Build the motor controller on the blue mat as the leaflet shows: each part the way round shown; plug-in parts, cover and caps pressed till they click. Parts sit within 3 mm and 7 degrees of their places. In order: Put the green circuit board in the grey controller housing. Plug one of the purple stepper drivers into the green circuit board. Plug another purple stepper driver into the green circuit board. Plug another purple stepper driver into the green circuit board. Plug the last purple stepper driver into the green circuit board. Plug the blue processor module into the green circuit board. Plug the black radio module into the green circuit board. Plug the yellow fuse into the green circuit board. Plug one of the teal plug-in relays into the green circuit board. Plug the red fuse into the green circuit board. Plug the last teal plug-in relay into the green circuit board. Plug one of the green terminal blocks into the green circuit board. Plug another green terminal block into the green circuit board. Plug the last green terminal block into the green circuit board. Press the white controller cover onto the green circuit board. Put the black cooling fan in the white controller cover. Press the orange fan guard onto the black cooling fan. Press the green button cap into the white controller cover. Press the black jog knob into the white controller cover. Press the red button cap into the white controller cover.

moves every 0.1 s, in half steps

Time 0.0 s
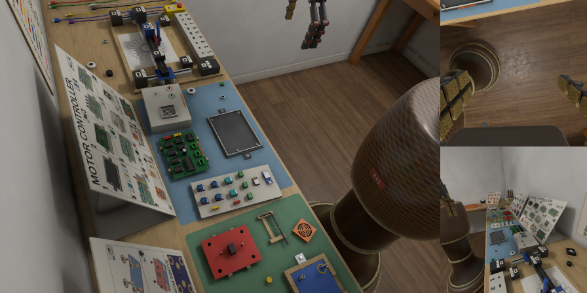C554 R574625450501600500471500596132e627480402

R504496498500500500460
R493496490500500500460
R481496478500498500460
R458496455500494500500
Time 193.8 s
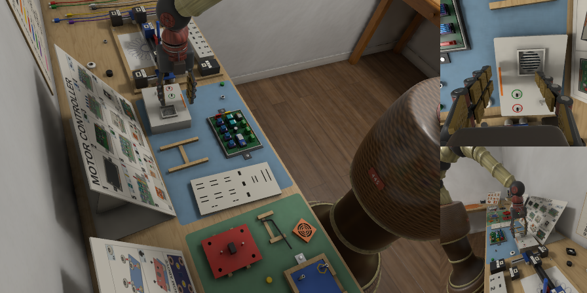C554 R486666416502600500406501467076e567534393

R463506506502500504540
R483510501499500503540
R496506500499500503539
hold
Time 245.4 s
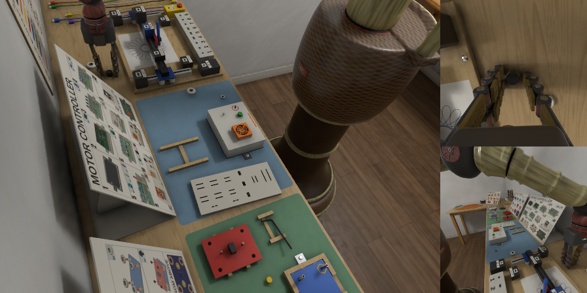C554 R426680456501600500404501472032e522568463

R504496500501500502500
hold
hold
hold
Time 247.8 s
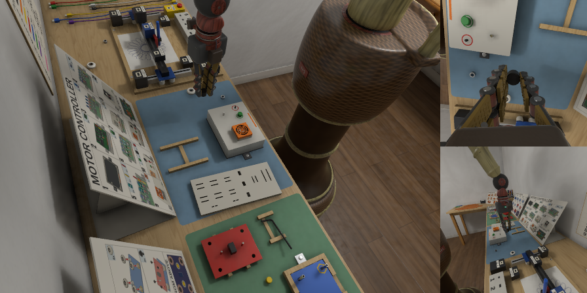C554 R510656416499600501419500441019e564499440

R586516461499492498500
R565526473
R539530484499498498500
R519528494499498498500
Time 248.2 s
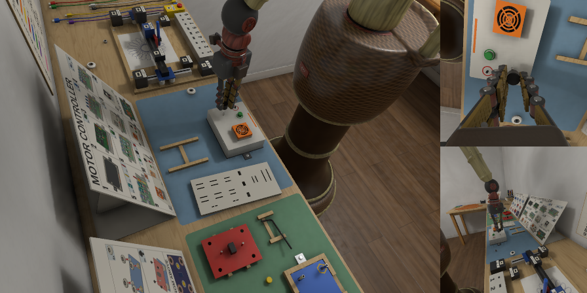C554 R524661409500600501421500438019e568500434

R506518499
hold
hold
hold
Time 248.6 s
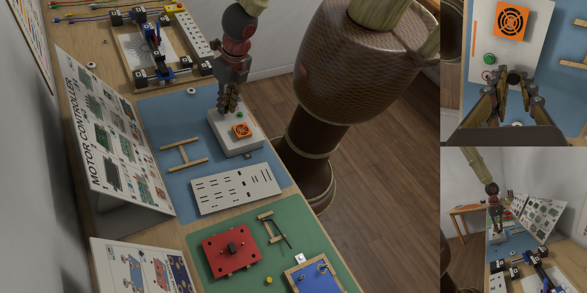C554 R524663409500600500422500438019e567501433

R503498501
R500502504
R498506505
R498508505
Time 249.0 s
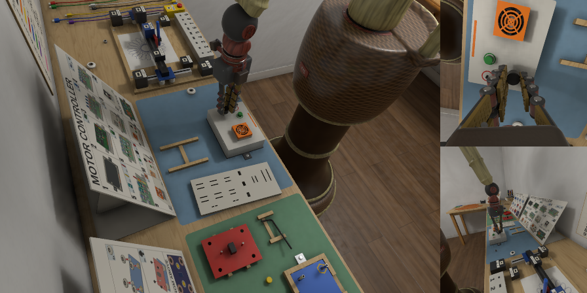C554 R524664409500600500422500438019e567502433

R500506504
R502502504
R501502502
R501504502
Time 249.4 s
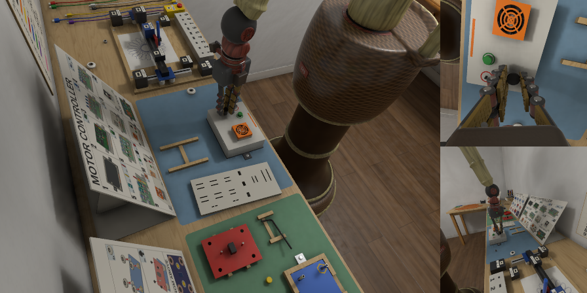C554 R524666409500600501422500438019e566503433

R501508502
R501514502
R503520503
R503526503
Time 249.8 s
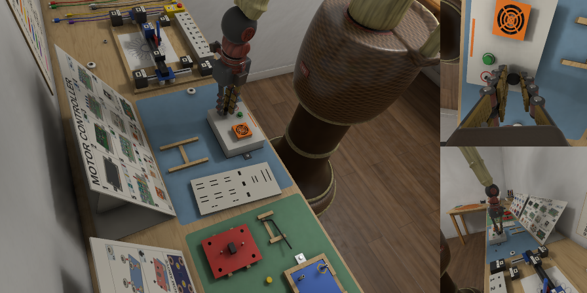C554 R524666409500600500422500438019e565504433

R506532504
R507540506
R507546506
R508552507
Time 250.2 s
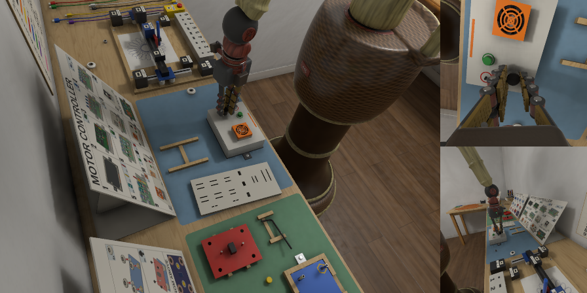C554 R524666409499600500422499438020e565504432

R508554507
R509552509
R508542507
R505528506
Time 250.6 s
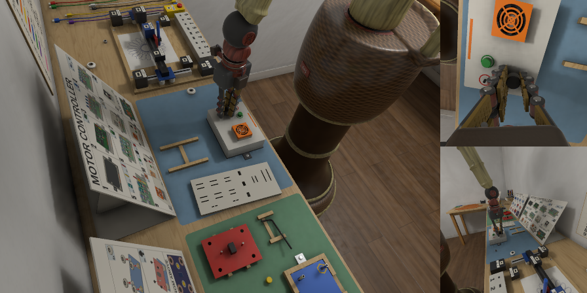C554 R525669409499600500422499438019e564506432

R502518505
R502508504
R499500503
R499496503
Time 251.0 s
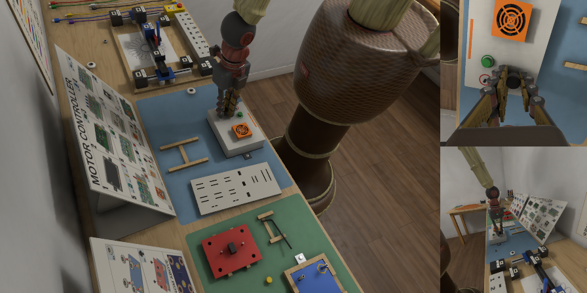C554 R524669409501600501422501438019e564506432

R500494504
R503492503
R503492503
hold
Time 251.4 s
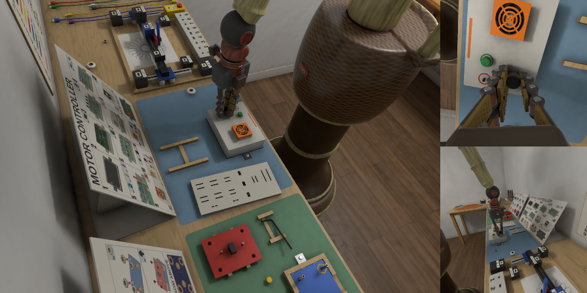C554 R524668409500600500422500438019e565505432

hold
R501494502497500499500
R501492502
R502492504497500499500
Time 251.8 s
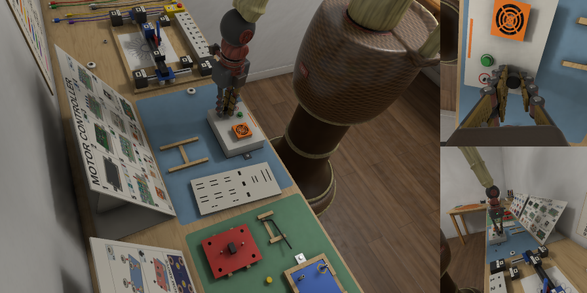C554 R524667409501600499422500438019e565504433

hold
hold
hold
R501500502
R501502502
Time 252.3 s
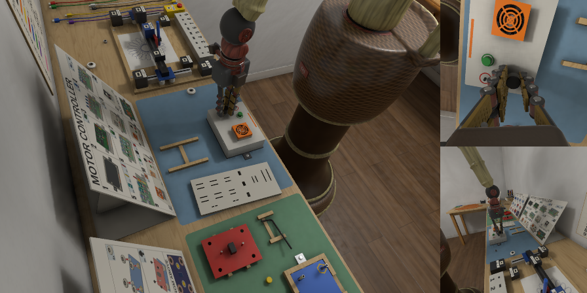C554 R524667409501600499422500438019e565504433

R502504504
R502504504
R502504504
R501504502
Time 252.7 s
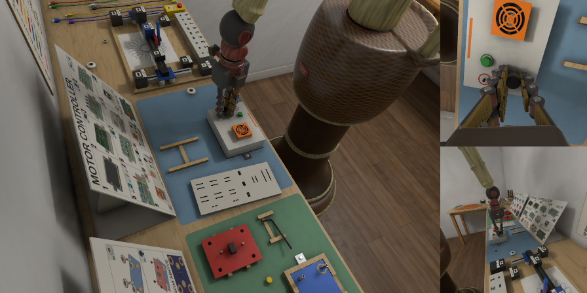C554 R524669409501600499422500438019e564505433

hold
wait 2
R502496504500500500510
R502496504500500500509
hold
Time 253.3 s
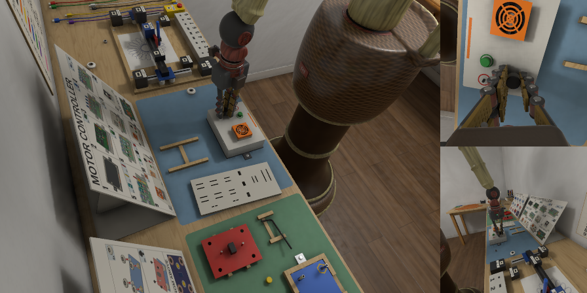C554 R524669409501600499422500438019e564506433

hold
hold
hold
hold
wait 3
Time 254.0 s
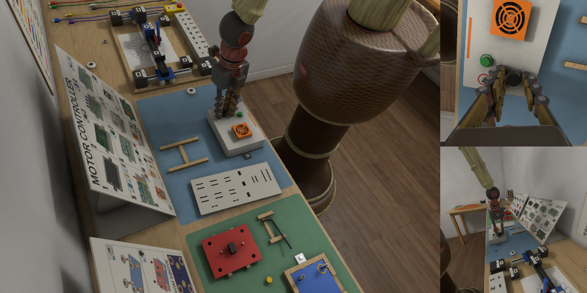C554 R524669410501600499422500438028e564506433

R501488502
R501478502
R501470502501500502500
R503472503
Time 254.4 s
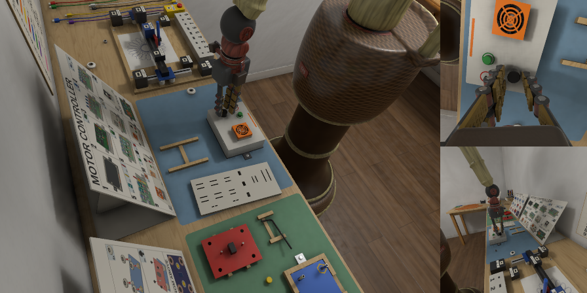C554 R524665410500600500422500438028e566503433

R503480501
R503490501
hold
R501498502500500500472
